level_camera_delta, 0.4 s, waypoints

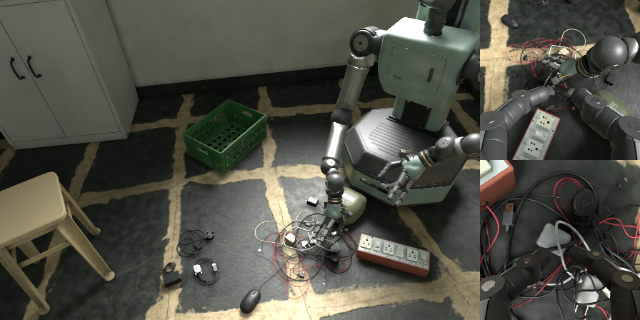R 286 1320 878, -1 87 -50, -82 -30 -50, 16, tips 0 -18 145, 23 102 130, 0 16 147, -23 103 129. L 430 993 877, -77 64 3, 5 1 100, 22, tips 0 21 145, 23 -103 129, 0 -18 146, -23 -103 129. Camera 1405, -7 69 72, 100 9 0

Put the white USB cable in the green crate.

R485467500497522494500t500500500i500501499m500500500r500500500 L500500500500500500499t500500499i500500500m500500500r500500500
